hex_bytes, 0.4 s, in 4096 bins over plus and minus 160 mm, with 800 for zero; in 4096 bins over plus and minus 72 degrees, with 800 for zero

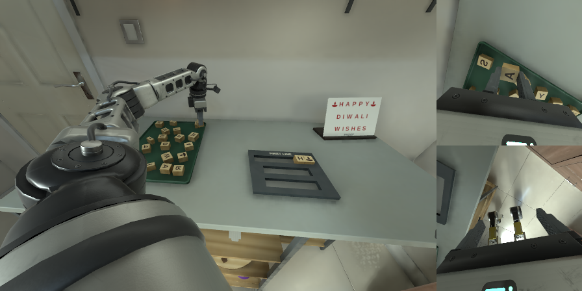R 344 211 36, 0 100 0, 61 0 -79, 110. L -85 320 615, -3 100 9, 23 9 -97, 33. Base. Head 52 37. Camera 395, 0 61 80, 100 0 0

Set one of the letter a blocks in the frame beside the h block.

800800800800800800000B9CB887A87FF80F884D1C800800800800800
